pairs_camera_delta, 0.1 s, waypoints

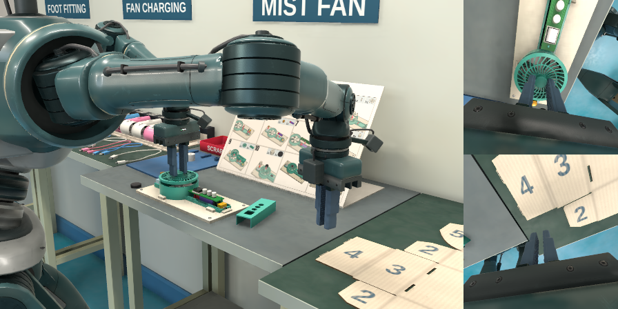R 166 115 892, 0 96 27, 52 23 -82, 10. L -134 37 1270, 0 96 27, -71 19 -68, 21. Base. Camera 452, 0 -96 -27

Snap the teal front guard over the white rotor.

R: rotation rx=+0.2 ry=+0.4 rz=-0.2 | L: position x=+1 y=+8 z=+2 rotation rx=+0.1 ry=+0.6 rz=-0.1 grip=-21 | base forward=+0 left=+0 turn_left=+0.0
